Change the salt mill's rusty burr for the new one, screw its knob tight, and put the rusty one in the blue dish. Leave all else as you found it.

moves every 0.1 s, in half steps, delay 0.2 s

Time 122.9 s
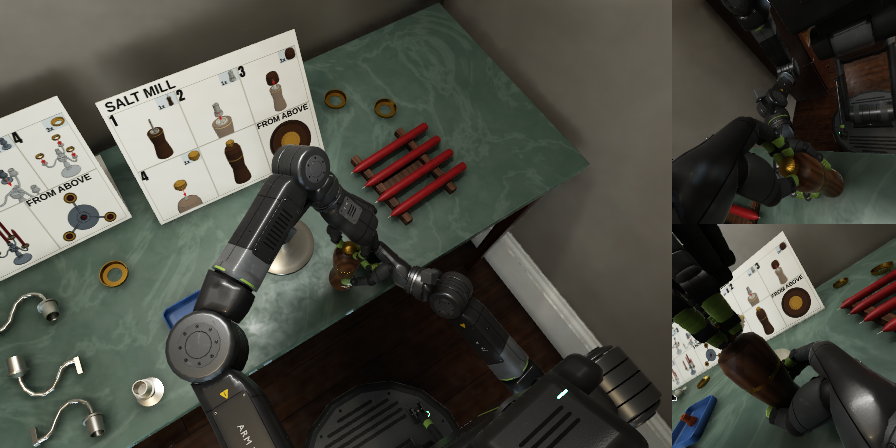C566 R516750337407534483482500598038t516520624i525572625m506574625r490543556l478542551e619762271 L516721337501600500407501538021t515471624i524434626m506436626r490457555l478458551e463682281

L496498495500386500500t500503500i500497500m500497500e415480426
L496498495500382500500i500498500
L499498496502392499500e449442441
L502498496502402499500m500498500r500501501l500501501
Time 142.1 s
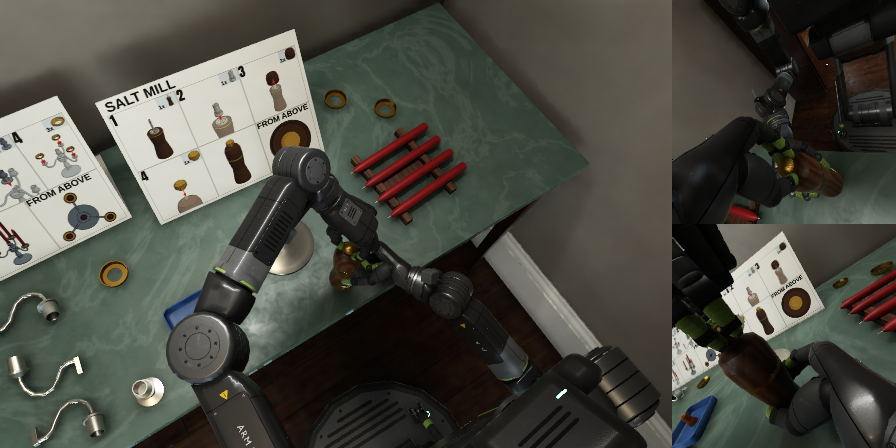C566 R516750337407534483482500598038t516520624i523572625m506573625r490543556l478542551e619763271 L516722337500600500408500539017t516469624i524438625m506436624r490458556l478458551e463684281

L500498500500498500500t500501500i500499500m500499500r500501500
L500498500500490500500t500501500i500499500m500499500r500501500
L499500498500452500500t500501500i500498500m500498500
L498500497501410502500t500502500i500498500m500498500e427496445
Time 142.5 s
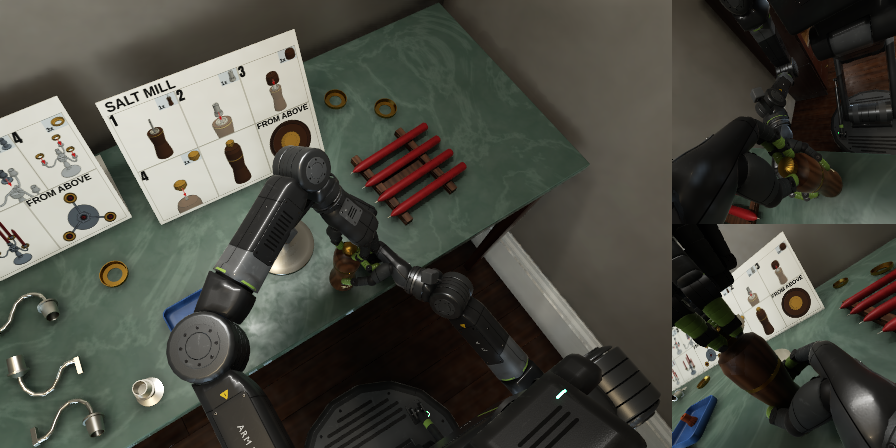C566 R516750337407534483482500598038t516520624i523572625m506574625r490543556l478542551e619763271 L516722337500600500408500538020t516471624i524437626m506435625r490457556l478458551e463684281

L496498495500384500500t500503500i500497500m500496500
L498496494502382499500m500498500e428466429
L502496496502392499500i500496500r500501502l500501501e448444439
L502496496502404499500t499501500i499498499r500501506l501503503
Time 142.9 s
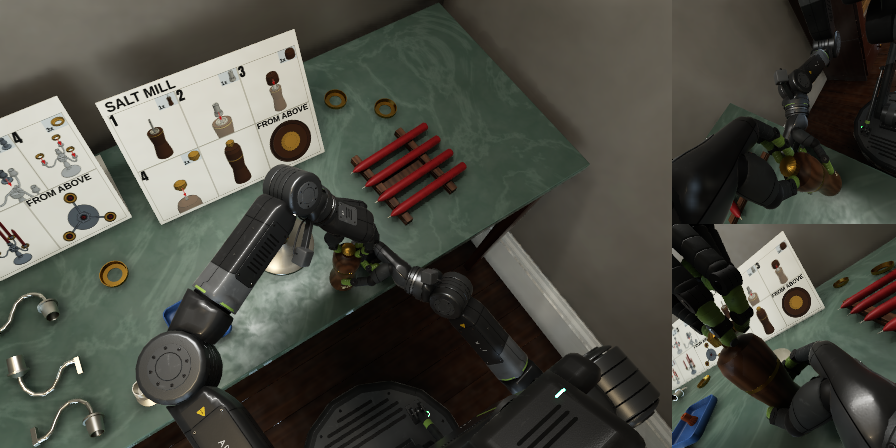C566 R516750337407534483482500598038t515520624i523572625m507573625r490543556l478542551e619763271 L515722337499600500401499489025t516473624i525434626m506433625r490458556l478458551e452683273

L500500497502412499500m500499500l500501504
L500500497502414499500i499500500l500501503
L500498497502416499500r500500502l500499504e503466498
Re500506503 L502496499500414500500r500500502l501501504
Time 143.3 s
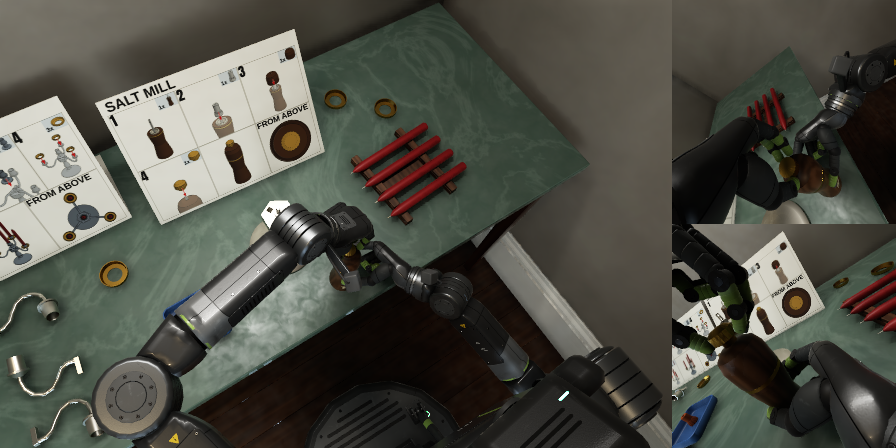C566 R516750337407534483482500598038t515520624i523572625m506574625r490543556l478542551e619762271 L515722337500600500430500429029t515475624i524431625m506432625r490459561l479460554e445672264

Re503502500 L502498499500406500500l501501504e527484527
L503492500500398500500r500500502
L503500498500390500500r500500502
L502498499500384500500e576474563
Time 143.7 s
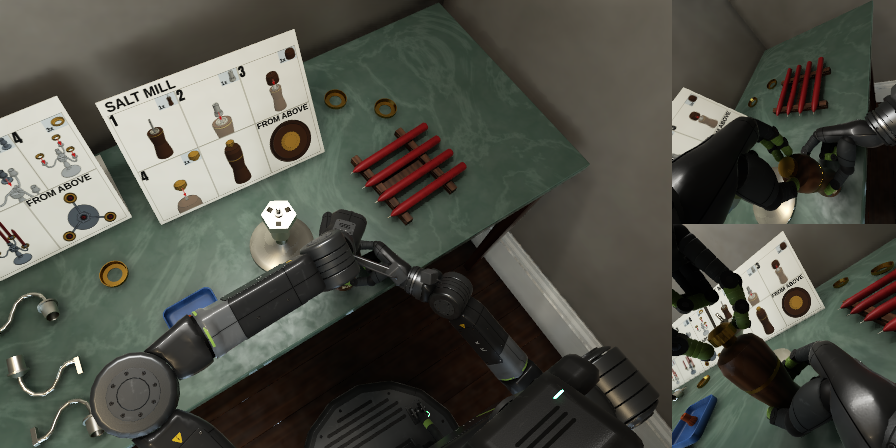C566 R516750337408534483482500598038t515520624i523572625m506574625r490543556l478542551e619763271 L515722336500600500481500402029t515475624i523431625m506431625r490459564l479461558e447666265

L502498499501378502500r500500501
L502498499498376501500
L503500498498376501500e602494561
L502500499498376501500
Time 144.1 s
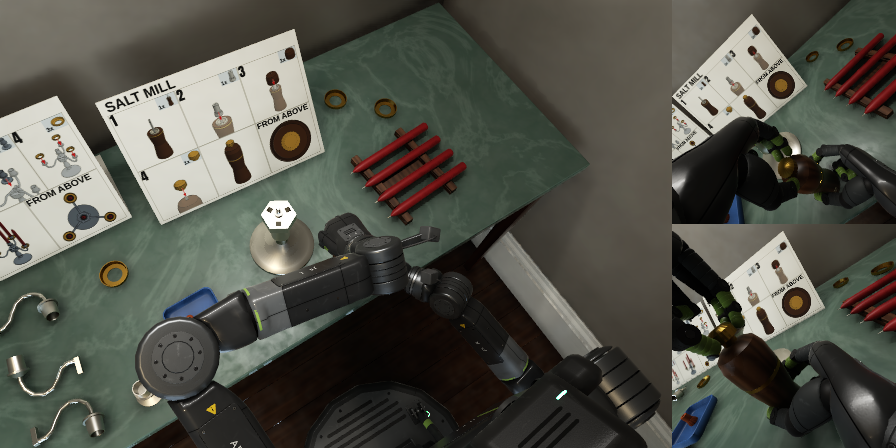C566 R516750337407534483482500598038t515520624i523572625m506574625r490543556l478542551e619763271 L515722336501600501555500416029t515475624i523431625m506431625r490460565l479461559e460662276

L502498499498376501500e592510547
L503498498497376500500e583512538
L500498497497376500500e582488524
L500498497498378501500e579478516
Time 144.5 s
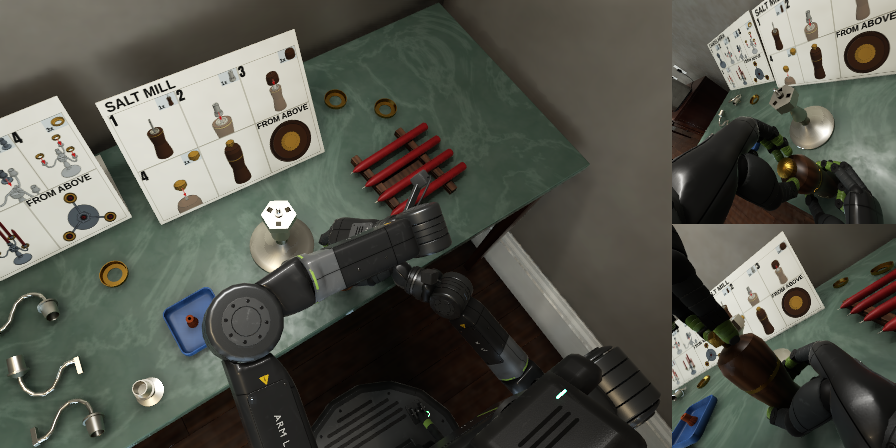C566 R516750337407534483482500598038t515520624i523572625m506574625r490543556l478542551e619763271 L516722337500600501597500474029t515475624i523431625m506431625r490460566l479461559e478663287

L500496500500414500500e552480506
L502498499500462500500
hold
L498498497500500500500
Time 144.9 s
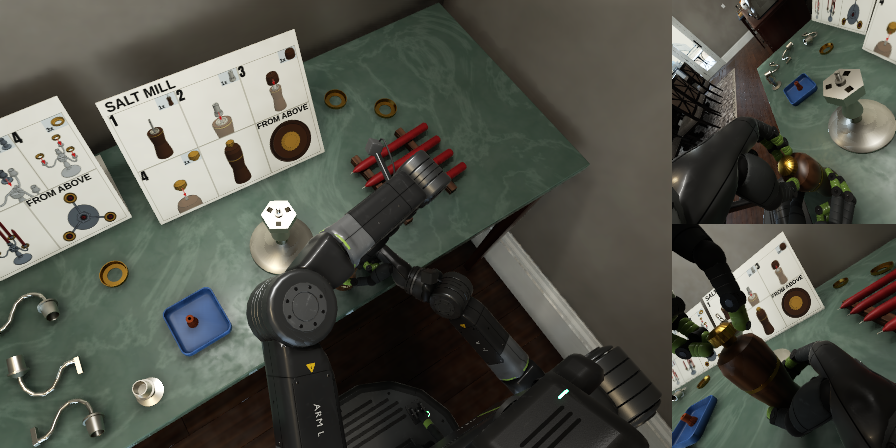C566 R516750337407534483482500598038t515520624i523572625m506574625r490543556l478542551e619763271 L516722337500600500582500558029t515475624i523431625m506431625r490460566l479461559e492661290

hold
hold
L500500497500502500500t500497501i500505500m500504501
hold
L500498497502504499500t500496500i500503500m500505500
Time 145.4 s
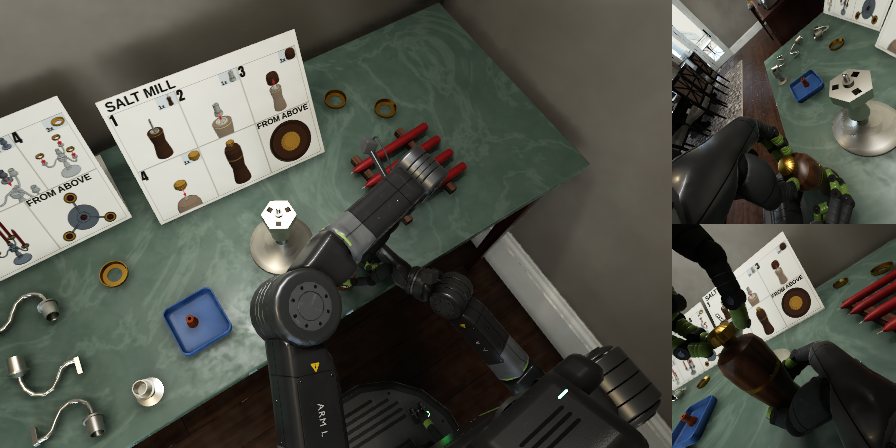C566 R516750337407534483482500598038t515520624i523572625m506574625r490543556l478542551e619763271 L516722337500600500579500561029t515475624i523431625m506431625r490460566l479461559e493661291

Lt500495500i500499500m500506500
L499498498500504500500t500497499i500503499m500502499
L499498498500510500500t501490497i499507498m500505498r500500499l500500499
L499500498499548498500t501483494i499511497m500508496r500500497l500500497e476508498
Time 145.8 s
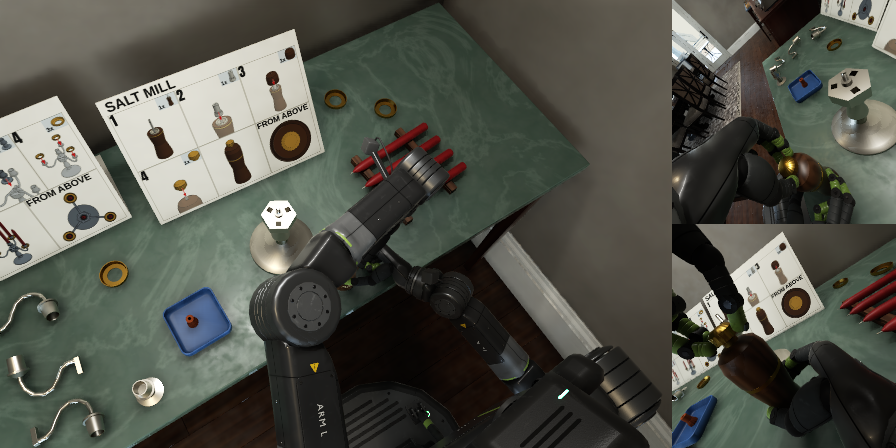C566 R516750337407534483482500598038t515520624i523572625m506574625r490543556l478542551e619762271 L517722337500600501581500559022t515471625i524433626m506435626r490460566l479461559e492660290

L498498497499590498500t501483494i499511497m500509496e447508489
L496498495500614500500t501485495r500500497e430510482
L498498497503622500500t501483494i498511497m499509496r500500497l501499498
L498498497502620499500t501480493i498512497m499510496l501499498e417494465
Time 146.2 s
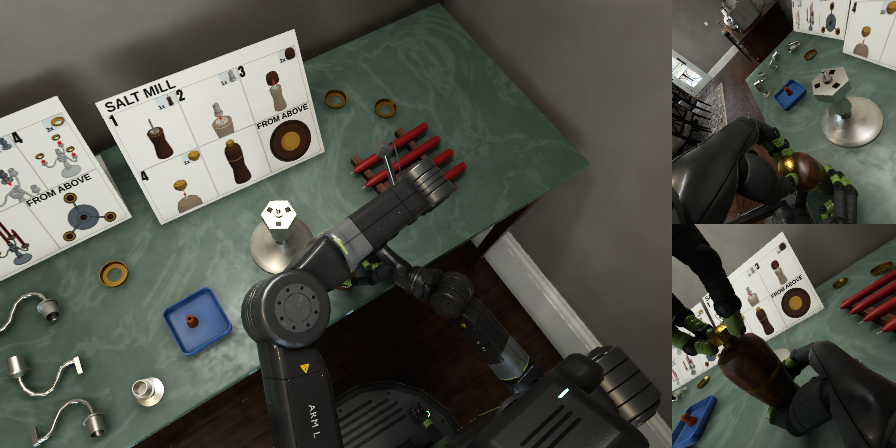C566 R516750337407534483482500598038t515520624i523572625m506574625r490543556l478542551e619763271 L516722336501600499595500533018t516469624i524435625m506436625r491460563l479461557e488661290

L499496498500622500500t501478492i498513496m499511495r499500497l501499498e413500460
L497498500500622500500r499500497l500500498
L496498498500622500500m500510496l500500498
L496498498502622499500r500499498l500500498
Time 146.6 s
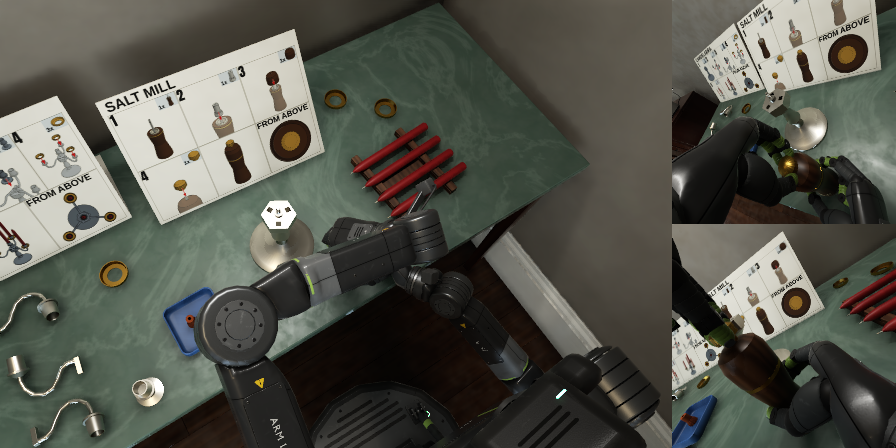C566 R516750337407534483482500598038t515520624i523572625m506574625r490543556l478542551e619763271 L516722336500600500588499452017t516469624i524436625m505437625r490460560l479460555e472661283

L497498500502620499500e413518433
L497498500500612500500
L497498500499606498500t502478492r500499499l500499499
L498498501499598498500
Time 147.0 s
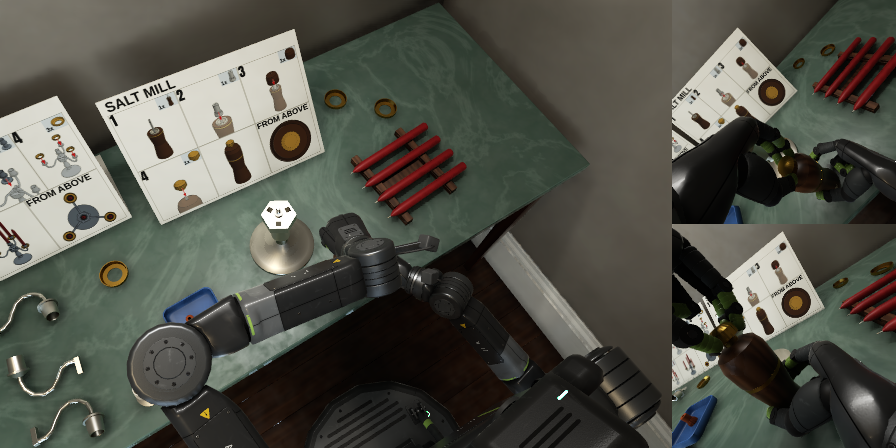C566 R516750337407534483482500598038t515520624i523572625m506574625r490543556l478542551e619763271 L516722336500600500523500403017t515469624i525436625m505437625r490459558l479460552e454664272

L500498503500594497500
L500498503502590499500i497512496r500499499l500499499
L500498503502588499500
L500498503500590500500
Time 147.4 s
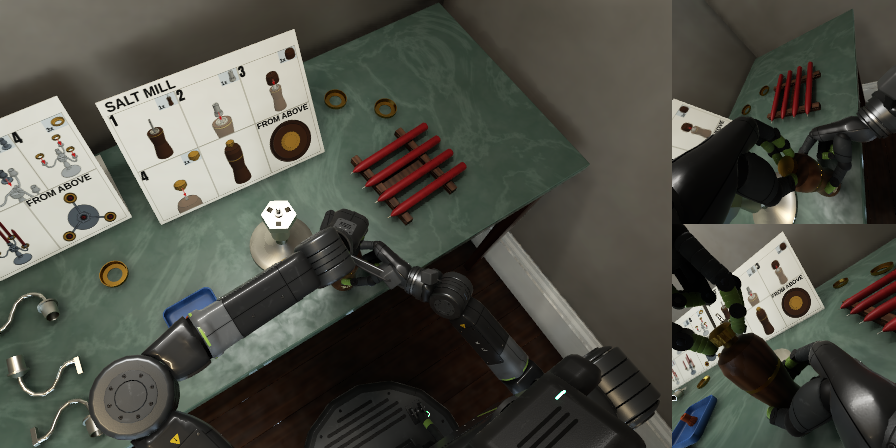C566 R516750337407534483482500598038t515520624i523572625m506574625r490543556l478542551e619763271 L515722336500600500456499410017t515469624i525436625m505437625r490458557l478459552e445670264

L501498502500592500500
L503498500500602500500
L503498500500612500500
L503498500500620500500
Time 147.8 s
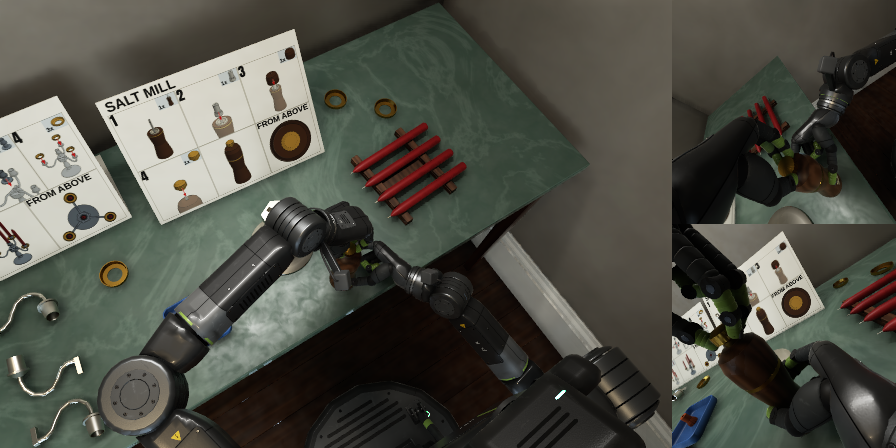C566 R516750337407534483482500598038t515520624i523572625m506574625r490543556l478542551e619763271 L515722337500600500417500444017t516469624i524436625m505437625r490457556l478458551e446679266

L504498499499616498500e589504574
L503498498497576500500
L503498498498536501500
Ri499482495
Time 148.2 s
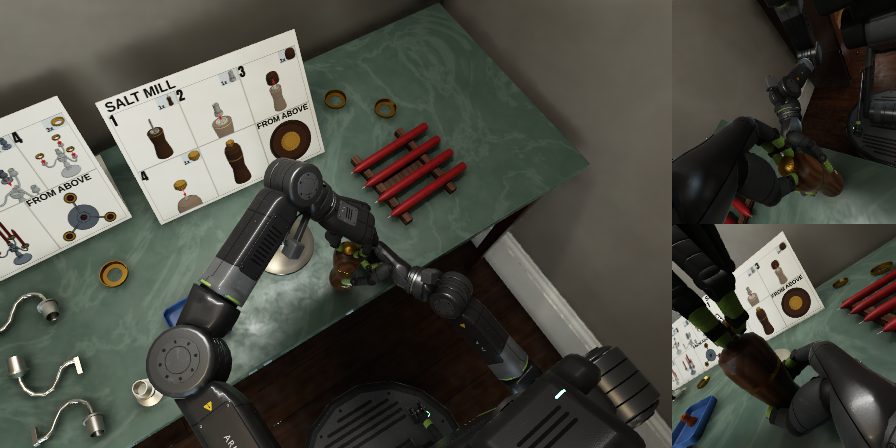C566 R516750337407534483482500598038t516520624i523572625m506574625r490543556l478542551e619763271 L516722337501600501403501524017t516469624i524436625m505437625r490457556l478458551e459684279

hold
hold
Lt500488497i499506498m500505498
L499498498500498500500t500499500i500501500m500501500
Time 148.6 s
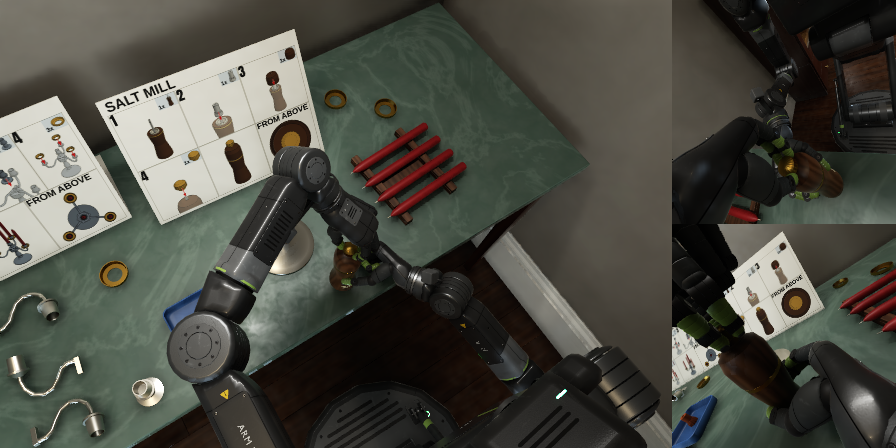C566 R516750337407534483482500598038t516520624i524572625m507574625r490543556l478542551e619763271 L516722337501600500408501539017t516469624i524436625m505437625r490457556l478458551e463684282

L499498498t500501500i500499500m500499500
L499498498500490500500t500501500i500498500m500498500
L499498498500452500500t500502500i500498500m500498500
L499500498501410502500t500502500i500498500m500497500
L496498495500384500500t500503500i500497500m500497500e415488429
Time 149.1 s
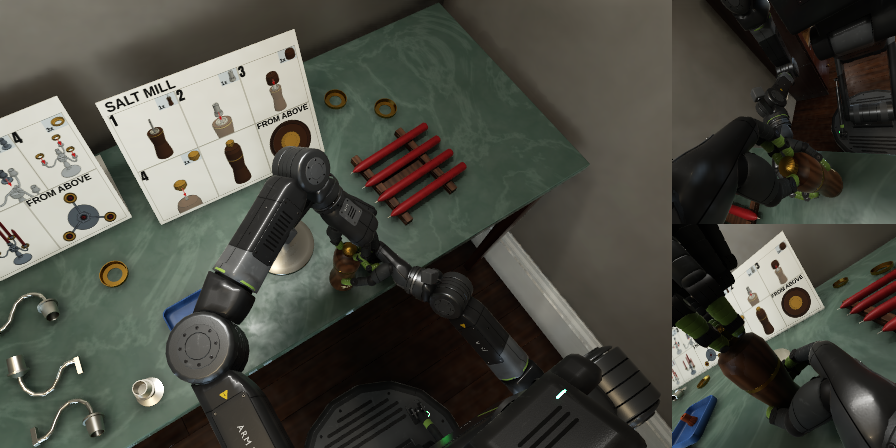C566 R516750337407534483482500598038t516520624i524572625m507574625r490543556l478542551e619763271 L516722337501600500407501537021t516471624i524434625m505436625r490457556l478458551e463684281

L498498494500382500500i500498500
L501496494500392497500e446444440
L502498496502402499500m500499500r500501502l500501501
L500498497502410499500t499501500r500501504l500502504
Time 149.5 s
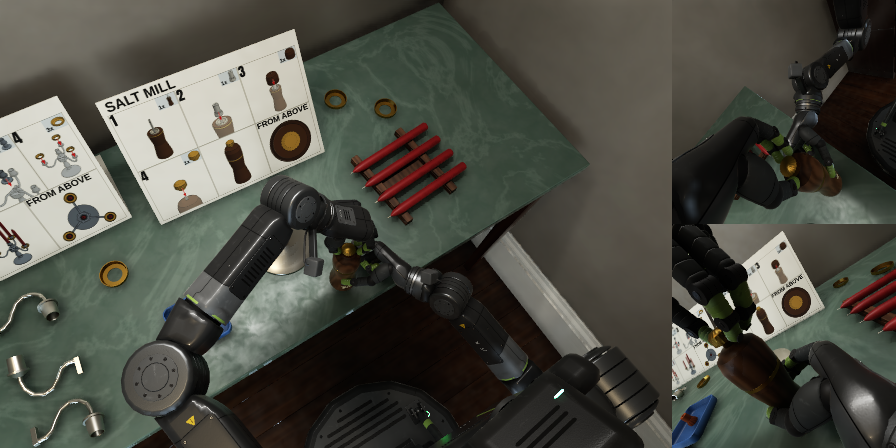C566 R516750337407534483482500598038t515520624i524572625m507574625r490543556l478542551e619763271 L515722337499600500405499470027t516474624i524431625m505433625r490457556l478458551e449682270

L500500497502414499500m501499500l500501503
L500498497500414497500e507466500
L500498497499412498500r500500502l501500502e514482512
L502498499500406500500
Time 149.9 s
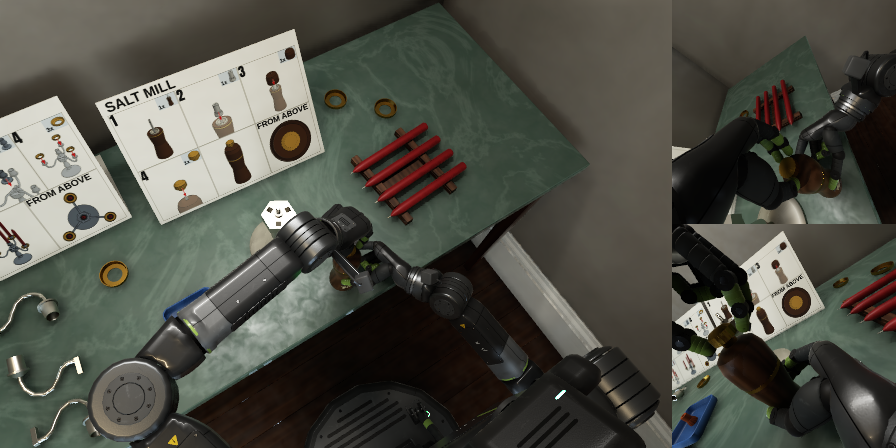C566 R516750336407534483482500598038t515520624i524572625m507574625r490543556l478542551e619763271 L515722337500600500435500424029t516475624i524431625m505432625r490459559l478460553e445670263

L502496499501402502500r500500502l500500502
L502496499500392500500r500500502l500500502
L502498499500382500500m500499500e577476565
L503498500498378501500r500500502l500500502
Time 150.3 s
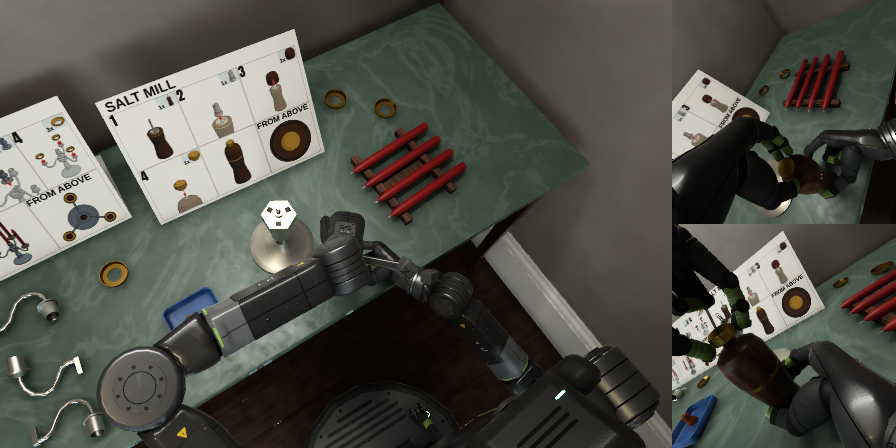C566 R516750336407534483482500598038t515520624i524572625m507574625r490543556l478542551e619763271 L515722336501600500490500401029t515475624i524431625m506431625r490459561l479460555e449666267

L502498499498376501500r500500502e600488568
L503500498497376502500e600486558
L500498497497376502500r500501502
L503498498498376501500l501501501
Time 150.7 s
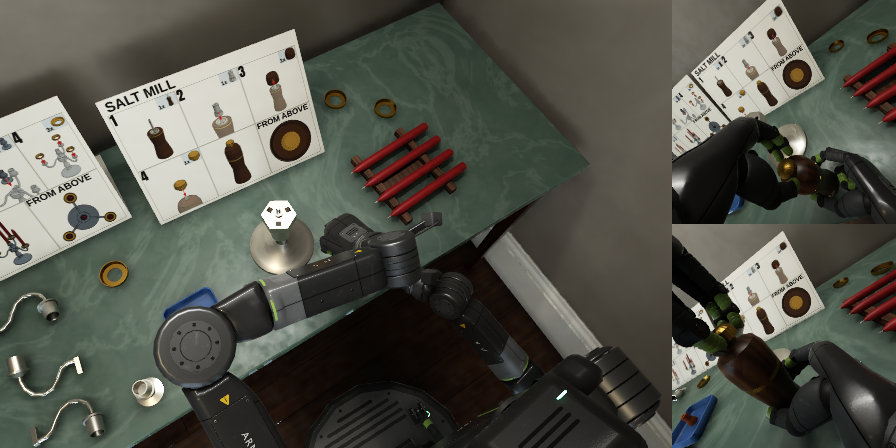C566 R516750336407534483482500598038t515520624i524572625m507574625r490543556l478542551e619763271 L516722337501600501563500423030t515475624i524431625m506431625r490459563l478460558e465663280

L502498496497376500500e580516538
L500500497497378500500l501501501e583490525
L499498498498380501500e579474516
L502496499500416500500
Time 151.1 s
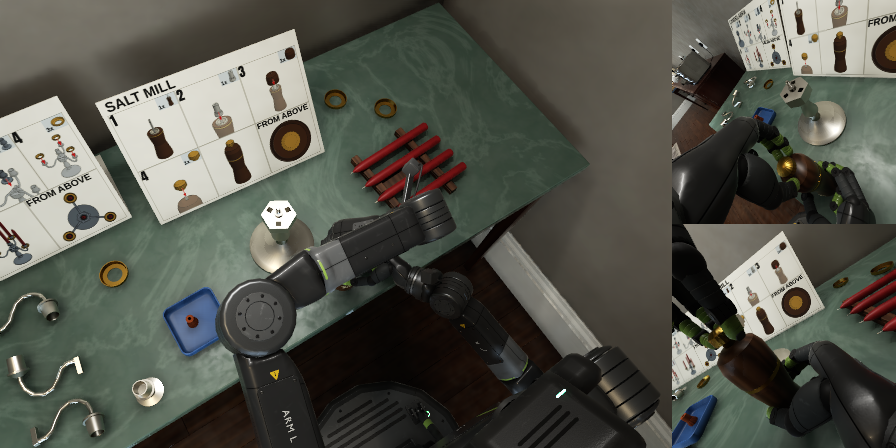C566 R516750337407534483482500598038t515520624i524572625m507574625r490543556l478542551e619763271 L516722336501600501600499505030t515475624i524431625m506430625r490460566l479460559e482664288

L502496499500460500500e525494504
hold
hold
hold
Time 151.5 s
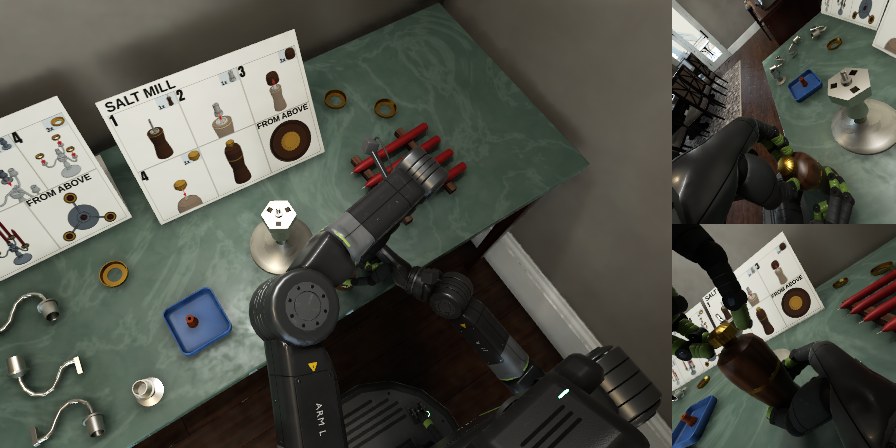C566 R516750337407534483482500598038t515520624i524572625m507574625r490543556l478542551e619763271 L517722337500600500580500560030t515475624i524431625m506430625r490460566l479461559e492661291

L499498498500502500500t500496500i499505500m500504500
Lm500505500
L498498497500504500500t500496500i500506500m500505500
Lt500496500i500499500m500505500
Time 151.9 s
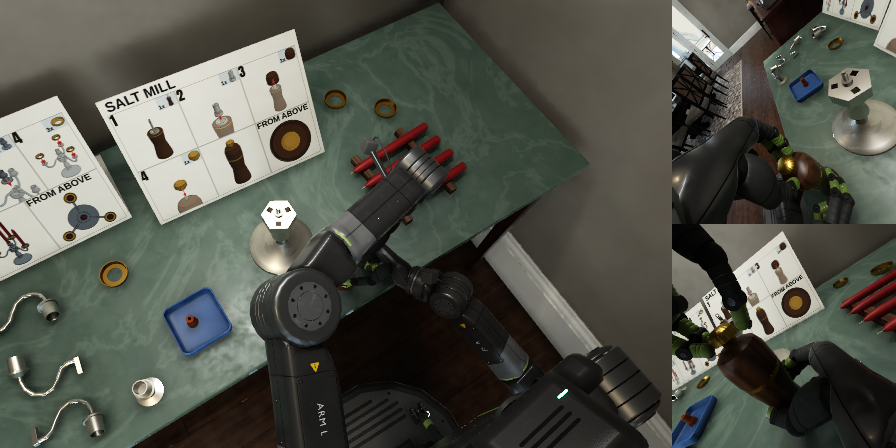C566 R516750337407534483482500598038t515520624i524572625m507574625r490543556l478542551e619763271 L516722337500600500580500560026t515474624i524433626m506432625r490460566l479461559e493661291

Lm500505500
L499498498500510500500t500492498i499506498m500503498r500500499l500500499
L499500498500548500500t501486495i499511497m500507496r500500497l500500497e476508498
L499498498500590500500t500490497i499508498m500505497e450508490
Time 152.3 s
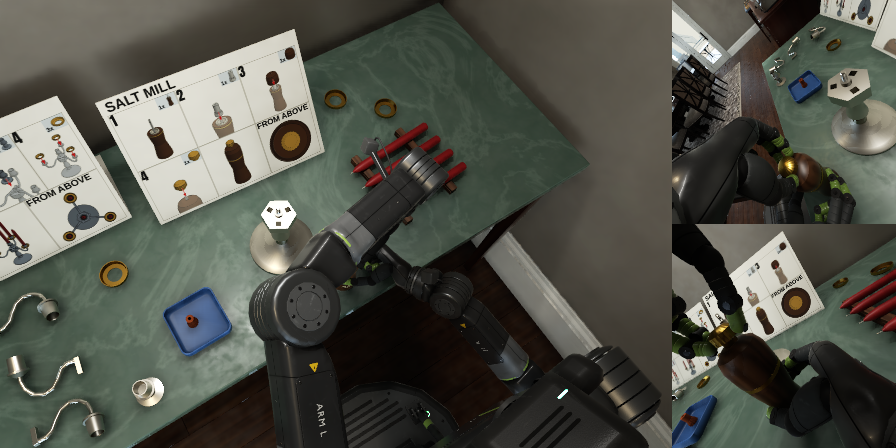C566 R516750337407534483482500598038t515520624i524572625m507574625r490543556l478542551e619763271 L516722337500600500581500559021t516471624i524433626m506436626r490460566l479461559e492661290

L498498497502616499500t500488496i499508498m500506498r500500497e431510484
L498498497502620499500t501486496i499509498m500507498r500500497l501499498
L499498498502622499500t501483495i499510497m499508497l501499498
L500496500500620500500t502481494i498511497m499509497r500500497l501499498
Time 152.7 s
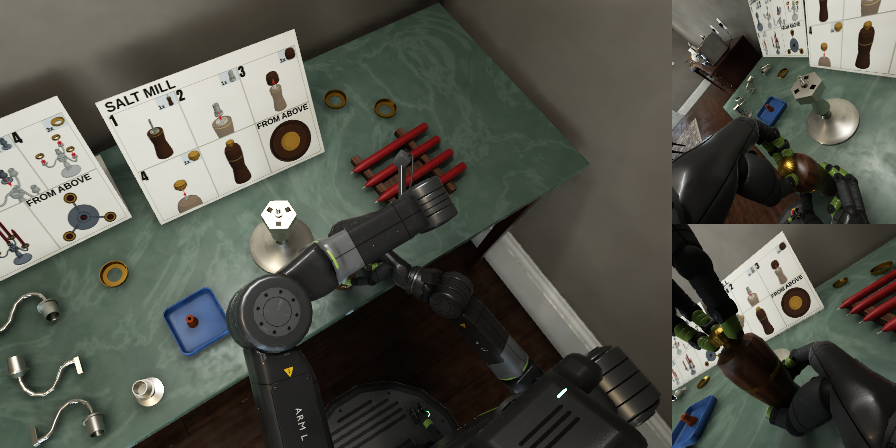C566 R516750337407534483482500598038t515520624i524572625m507574625r490543556l478542551e619763271 L516722337500600500599500513019t516470624i524435625m506436625r491460563l479461557e484662289

L500498497500622500500t502478492i498512496m499510495r499500497l500500498e407506452
L498498497500622500500t502477491l500500498
L498498497500622500500t502476491i498513496m500511495r500499497l500500498
Rt504536488m499485496 L498498497500620500500m501511496r500499498l500499498
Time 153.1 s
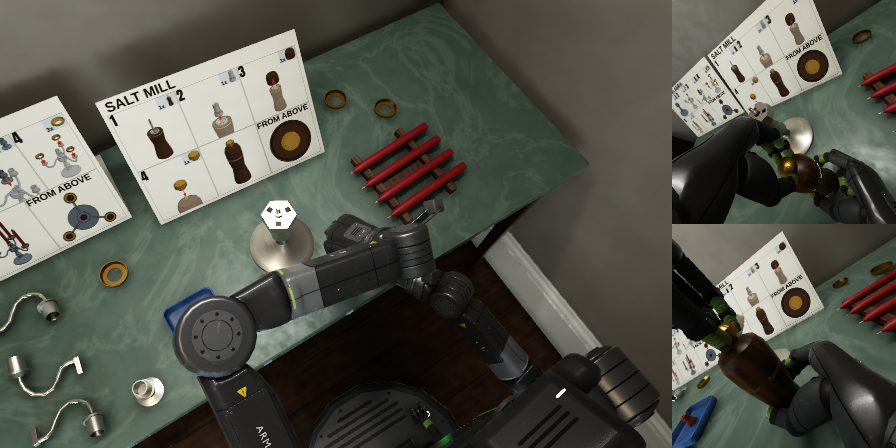C566 R516750337407534483482500598038t515520624i524572625m507574625r490543556l478542551e619763271 L516722337500600500569500427017t516469624i524436625m505438624r490460559l479460554e468660281

L499498498499614498500e428522439
L497498500500606497500
L497498500500598497500i497513496r500499499l500499499
L499498498500592497500
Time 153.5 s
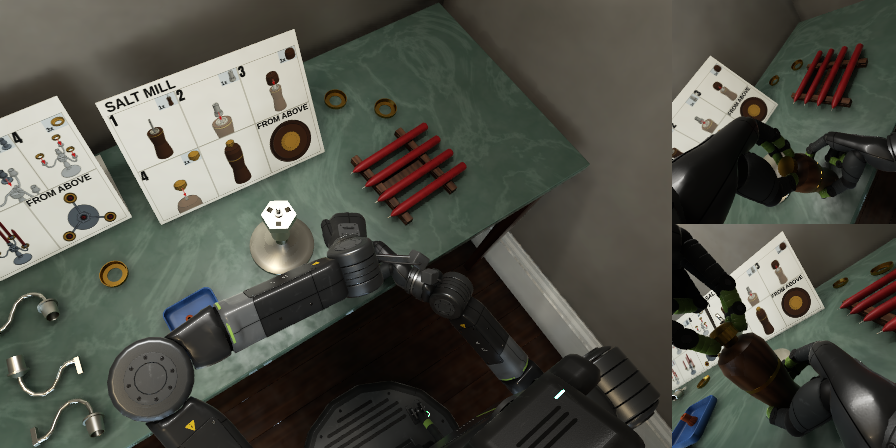C566 R516750337407534483482500598038t515520624i524572625m506574625r490543556l478542551e619763271 L516722336499600499496499400017t516469624i525437625m506437625r490459557l479459552e451665269

L500498500499586498500
L501498502502560499500t500476492r499498500
L500498500502530499500
hold
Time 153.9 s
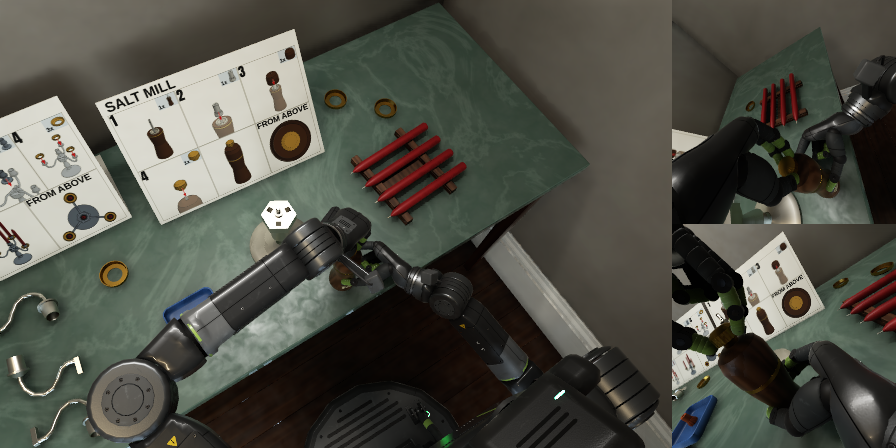C566 R516750336407534483482500598038t516520624i524572625m506574625r490543556l478542551e619763271 L516722336500600500439500420017t518469624i524436626m506438625r490458556l478458551e444671263

Lt498477491
L502498499
L502498499500512500500
L502498499498540501500t497477491m500510496
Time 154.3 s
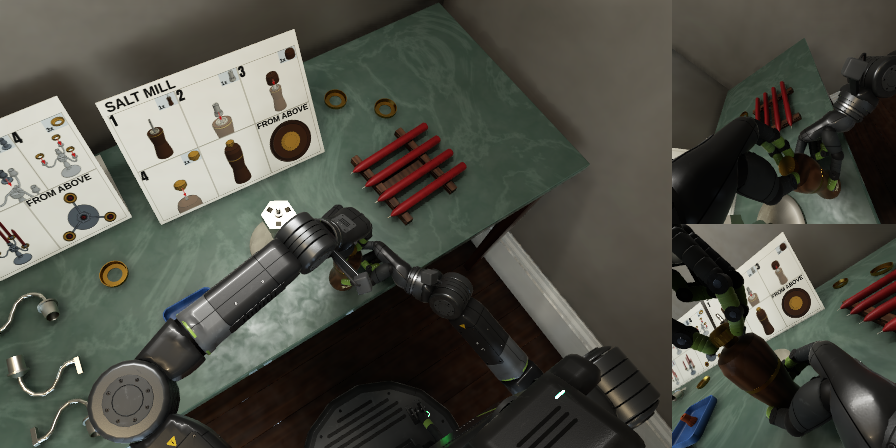C566 R516750337407534483482500598038t516520625i524572625m506574625r490543556l478542551e619763271 L516722336501600500434501425017t518469624i524436626m506438625r490457556l478458551e444673263

L500498500500566500500
L500498500500580500500e521536529
L500498500502572499500
L502498499500544500500t495477491i498514495
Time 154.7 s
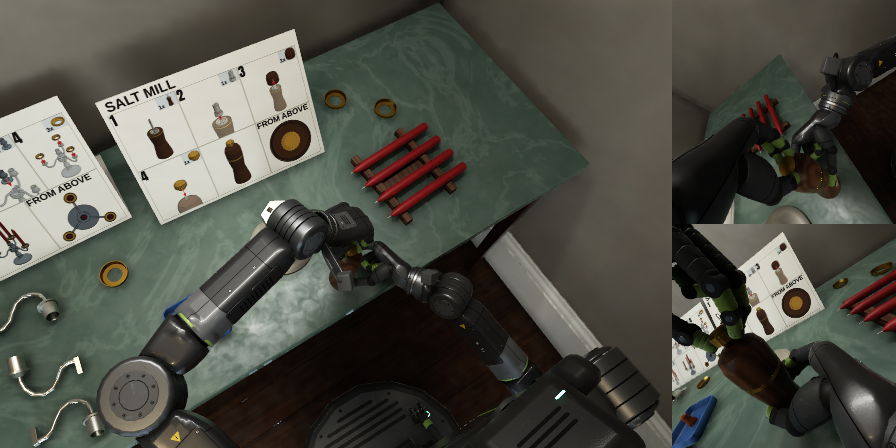C566 R516750337407534483482500598038t516520625i524572625m506574625r490543556l478542551e619763271 L516722336500600500419500442017t518469624i524436626m506438625r490457556l478458551e445677265

L502498499500518500500
hold
Lt492477491m500509496
Rt502531490i498485496m499487496 Lt495481493i498512496m500507496
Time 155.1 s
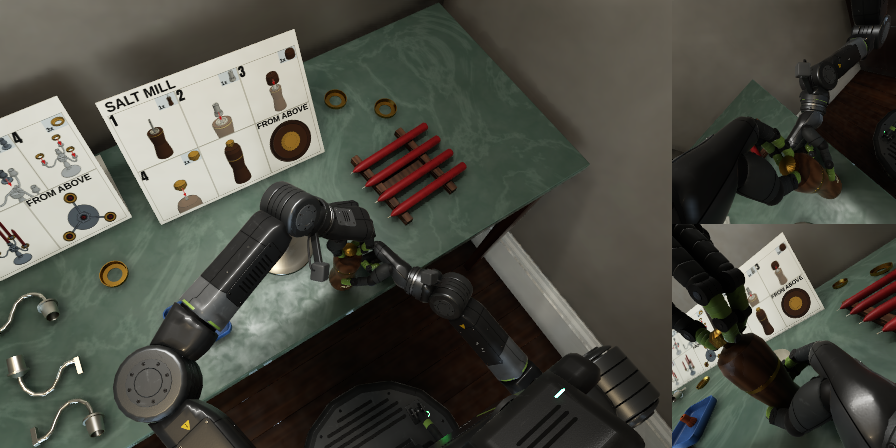C566 R516750337407534484483500598038t516520625i524572625m506573625r490543556l478542551e619763270 L516722337501600500404500471016t520469624i524436626m506439625r490457556l478458551e448681269

Rt501513498i499494499m499494499 L500498497500500500500t497492498i499505499m500503499
Rt500499500i500501500m500501500 Lt500501500i500499500m500499500
R499498498500496500500t500499500 L500498497500498500500t500501500i500499500
Rt500499500i500502500m500502500 Lt499501500i500498500m500498500
R500498500500496500500t500499500i500502500m500502500 L499490498t499501500i500498500m500497500
R502498499t500496500i500505500m500504500 L499480498t499504500i500496500m500494500
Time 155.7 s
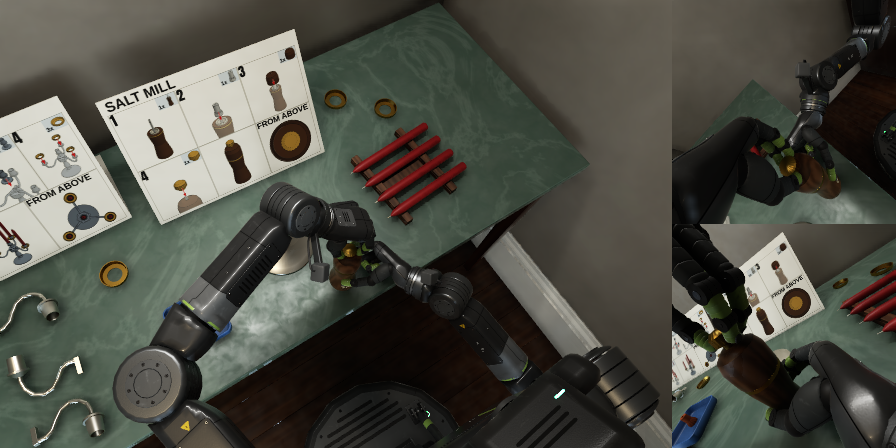C566 R516750337407534483482500598041t516518625i524573625m506575626r490543556l478542551e619763271 L516722337501600500405501470020t521471624i525434626m506438625r490457556l478458551e448681269

R510496500t500491499i500509500m500509500r500500503l500500503 L502464499t497511500i499491500m500487500r500500503l500501501
R521492502t500488500i500514500m500513500r500497506l501498505 L502454499t495513499m500487500r500502506l501502505
R538488507t500489500i500512500m500512500r500499504l501497506 L500444497t496508500m500492501r501504505l500502504e503466500
R550484510m500506500r500498506l500499503 L500438493m500498500r500502505l501502506
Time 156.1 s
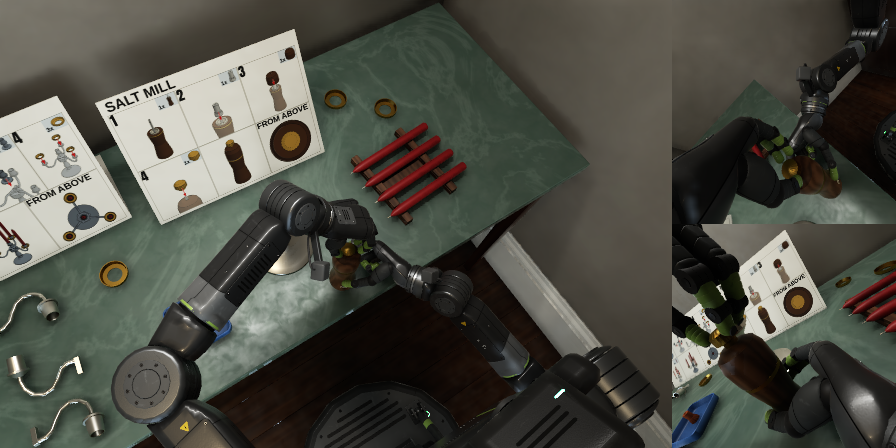C566 R516750337408534481480500598050t515514625i524578625m506580626r490543557l478542552e621763273 L515719337501600500405500470030t520476624i524430626m506431625r490457557l478458551e448680269

R557484513r500499505l500500502 L501432484t499499500r500500502
R558482512r500499503l500500502 L500432473t499499500r500499503l501500504
R554476510r500500502 L499442458r500500502l500500502
R550470508t500501500 L497460445
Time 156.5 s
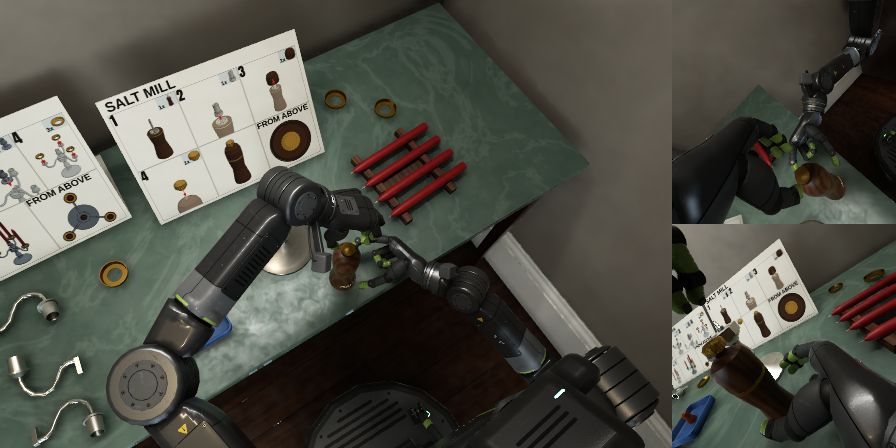C566 R525747339408534481480500598072t515503625i524590625m506590626r490540564l478540557e629760275 L516708335501600500405500470045t516484624i524424626m506423625r490459563l479461557e449673269

R547466510l501500501 L498472450r500501501
R546466508 L499480461
R540470508 L499486478500500500500
R529478506l500499501
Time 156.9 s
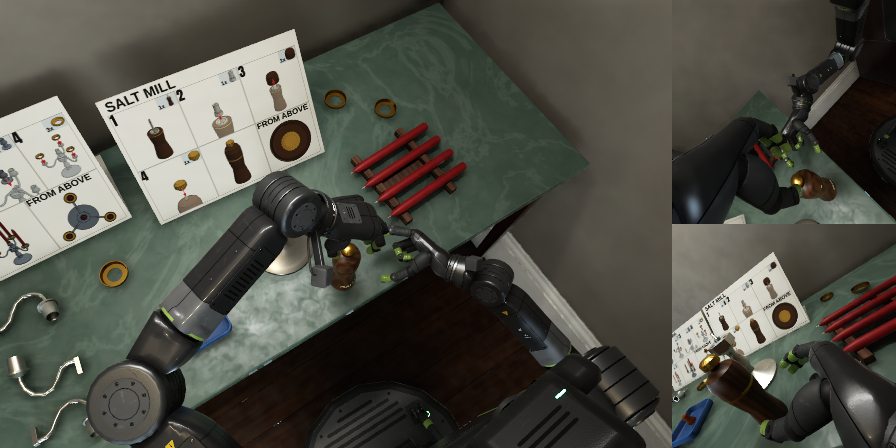C566 R535742341408534481480500598072t515503625i524590625m506590626r490540566l478540559e640756277 L515699327500600500405500470044t515483624i524424626m506424625r490459565l478461559e445669264

R517486503
R506492501
hold
hold
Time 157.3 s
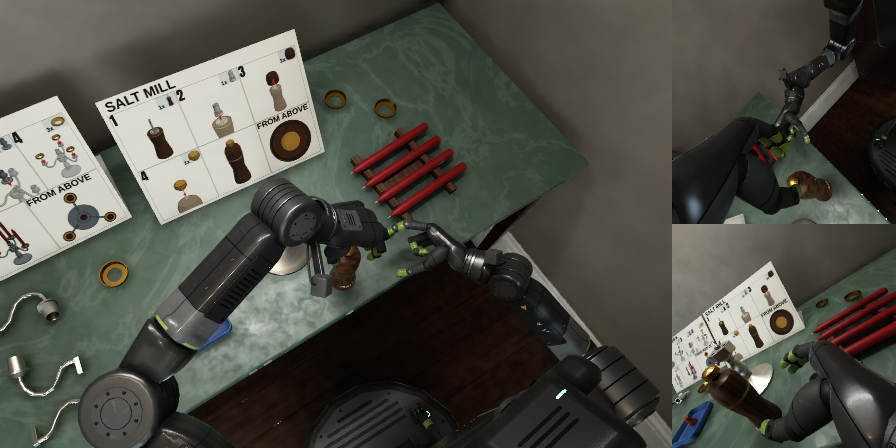C566 R542738342408534481480500598072t515503625i524590625m506590626r490540566l478539560e646752279 L515697324500600500405500469044t515483624i524424626m506424625r490460566l478461559e444669262

hold
hold
hold
hold
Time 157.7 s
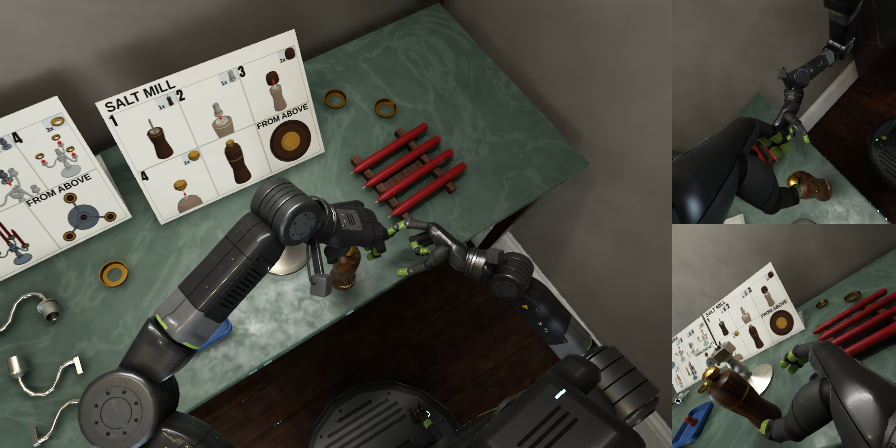C566 R542738342408534481480500598072t515503625i524590625m506590626r490540566l478539560e647752279 L515697324500600500405500470044t515483624i524424626m506424625r490460566l478461559e444669262

hold
hold
hold
hold
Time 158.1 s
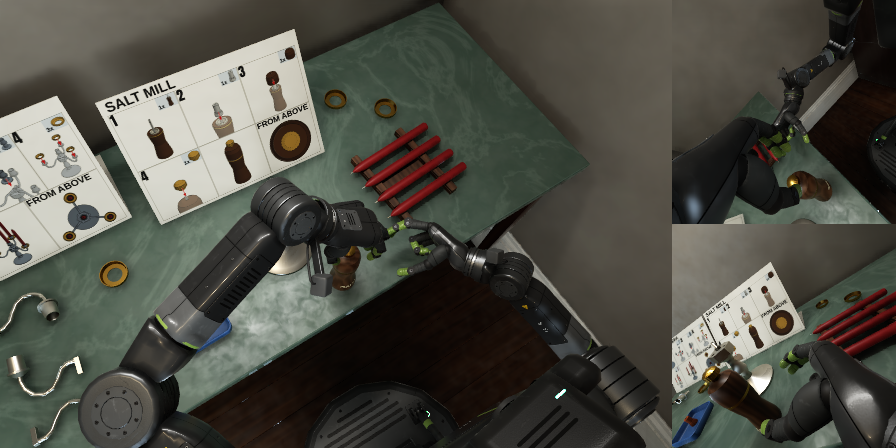C566 R542738342408534481480500598072t515503625i524590625m506590626r490540566l478539560e647752279 L515697324500600500405500470044t515483624i524424626m506424625r490460566l478461559e444669262

done
